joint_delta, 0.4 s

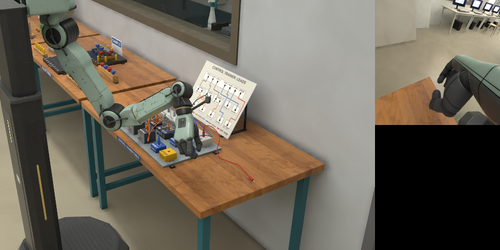R joints 49 26 98 -34 -103 86, 403 -528 172, 29 -22 -93, -77 -63 -9, 11, tips 22 35 129, 23 77 131, 8 52 90, -13 48 80. Torso joints 616. Base. Camera -489 -1837 1078, 49 75 -44, 84 -54 1

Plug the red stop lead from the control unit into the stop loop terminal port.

R484523420416494670501t500500500i500500500m500500500r500500500 B500500500
